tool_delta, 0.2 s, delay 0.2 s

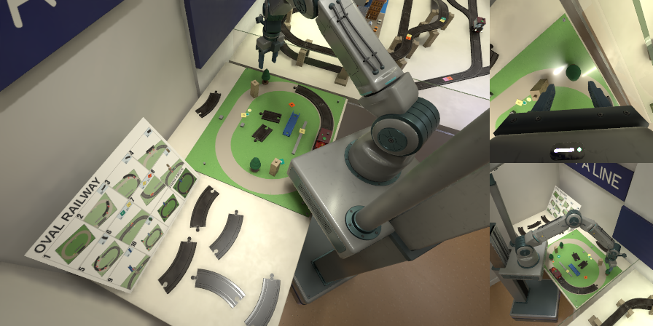R 113 694 919, -1 100 1, 80 0 59, 63. Base. Camera 1617, 2 86 51, 100 -2 0

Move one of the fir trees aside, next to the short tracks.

R506506513500499501500 B500500500
